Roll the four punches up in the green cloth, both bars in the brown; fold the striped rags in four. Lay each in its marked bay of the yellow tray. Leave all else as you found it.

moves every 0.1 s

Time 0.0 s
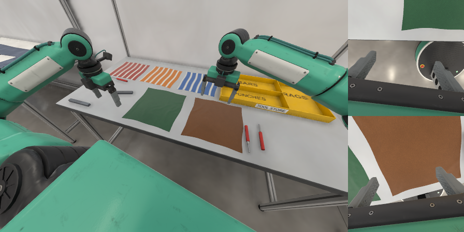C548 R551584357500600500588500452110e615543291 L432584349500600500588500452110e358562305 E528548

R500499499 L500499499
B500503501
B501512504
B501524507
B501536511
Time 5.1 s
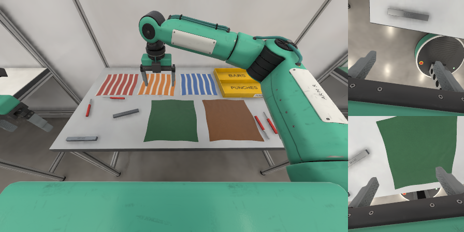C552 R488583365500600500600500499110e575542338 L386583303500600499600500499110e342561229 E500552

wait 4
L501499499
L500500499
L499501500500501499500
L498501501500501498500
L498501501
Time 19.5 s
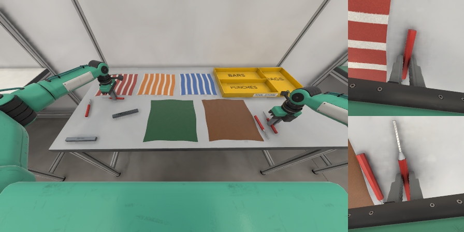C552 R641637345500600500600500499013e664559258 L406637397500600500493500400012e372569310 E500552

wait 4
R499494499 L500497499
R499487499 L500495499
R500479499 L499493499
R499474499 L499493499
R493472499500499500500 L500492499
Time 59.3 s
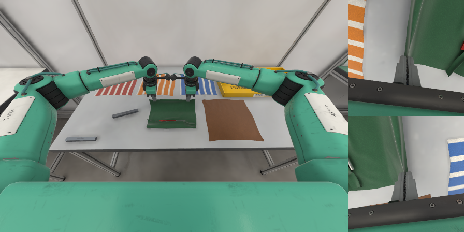C552 R526623380500600506501494600002e606562330 L475623378500600507499507400002e395563327 E500552

R500483481503500500500 L501482481502500500500
R500484478502500500500e510489496 L501484479503500500500
R501486476502500500500e509490496 L500486476503500500500e490491495
R500486474503500500500 L500487474503500500500e489493494
R500489472503500500500 L500488472503500500500e490497494
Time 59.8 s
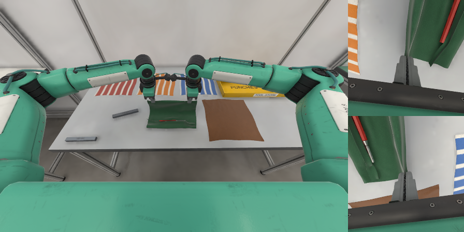C552 R525615368500599512501488599002e612557327 L475615367500599513499513401002e389559324 E500552

R500491471503500500500 L500492470502500500500e490499494
R500494469503500500500 L500495469502500500500e493499495
R500496469503500500500 L500496469503500500500e493499495
R500499469503500500500 L500499469503500500500e492500495
R500502469503500500500 L500502469503500500500e495502496
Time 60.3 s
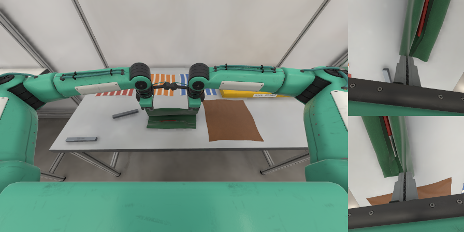C552 R525612352500598519501481598002e616555325 L475613350500598518499518402002e383559321 E500552

R500504470503500499500 L501504470503500500500e496503497
R501507471502500499500 L500506472503500501500
R500509473502500500500 L500509473503500501500
R500510475503500500500 L500511475503500500500
R500512477503500500500 L500513477503500500500
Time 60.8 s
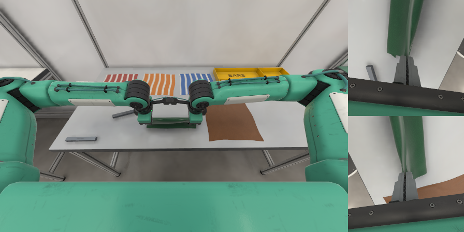C552 R525616337500597524501476597002e617557325 L475617335500597524499524403002e382561319 E500552

R500514479503500500500 L500513480503500500500
R500514482502500500500 L500514482502500500500
R500514484502500500500 L500515484502500500500
R500515487503500500500 L500515487503500500500
R500514489503500500500 L500515489503500500500
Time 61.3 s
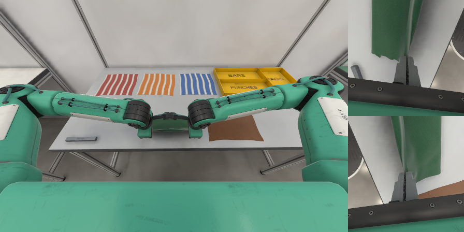C552 R525624328500596530501470596002e616563325 L475625326500596529500529404002e382567319 E500552

R500514491502500500500 L500514492502500500500
R500513493502500500500 L500514493502500501500
R500512494502499500500 L501512495
R500511496502500500500 L500511496502500500500
R500510497502500500500 L500510497
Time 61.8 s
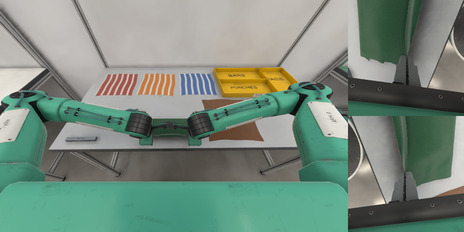C552 R525632325500594533501467594002e614569325 L475632323500594533500533406002e383572319 E500552

R500508498 L500508498502500500500
R500504499 L500504499
hold
L500499499
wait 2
R501500497 L500500497
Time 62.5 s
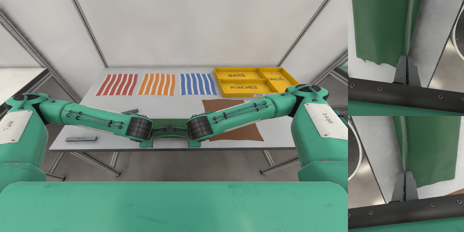C552 R525634324500594534501466594002e614571325 L475635323500594534500534406002e384574319 E500552

R501500495 L500500495
R500500494 L500500495
R500500494 L500500495
R500500494 L500500494
R500500495 L501500494e501497502
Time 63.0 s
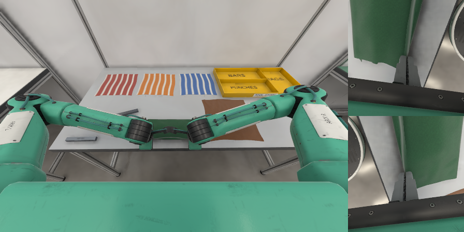C552 R525635322500594534501466594002e614572325 L475635320500594534500534406002e384575319 E500552

R500500496 Le501496502
L500500498
R500500499
hold
hold
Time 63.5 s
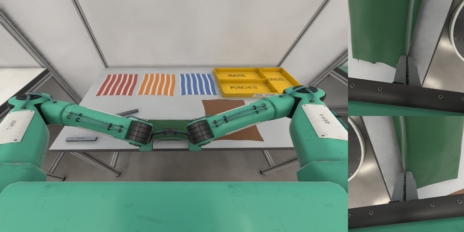C552 R525635321500594534501466594002e613572325 L475636320500594534500534406002e384575319 E500552

R500499497500500500510 L500498498499500500510
R500498495499500500514 L500498496499500500513
R500498495 L500498495499500500500
R501498496498500500503 L500498495498500500504
R501495496497500500500 L500496496498500500500
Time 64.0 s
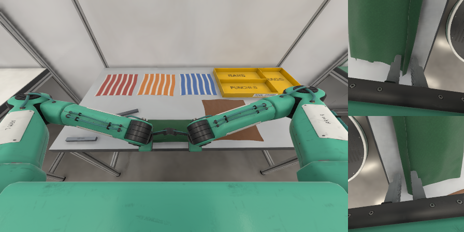C552 R525635319500595531500469595019e613572325 L475635318500595531500531405019e384574319 E500552

R500491496497500500500 L501493496498500500500
R499485496495500500500 L501487496496500500500
R499479498492500500511 L500481497493500500504
R495477503491500500500e501483502 L496477499491500500500
R488479510491500500519e494483506 L491475501490500499504
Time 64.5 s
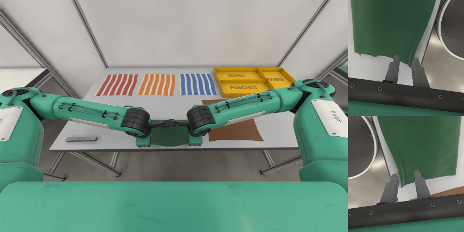C552 R523625320500598519501481598040e614566326 L474626317500598520499520402027e382569319 E500552

R479486521492500500500 L479480508492498499500
R472493530493500500518 L468487515494496500503
R468495534493500500500 L462490519495495500500
R469496534494500500517 L460492519496495499504
R471497532495500500500 L460492519496495499500
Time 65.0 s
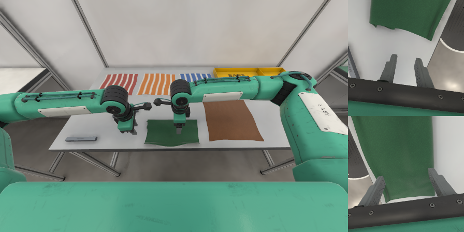C552 R508621337500600505501495600084e602563332 L455619326500600509507509401034e366562304 E500552

R475499528495500500505 L461492519496496500503
R483505520497500501500 L464492519496496500500e481492475
R491511511499500501500 L467493517496496500500e485493479
R497512504 L472494514497496500500e491495485
R499510501 L477495511498497500503
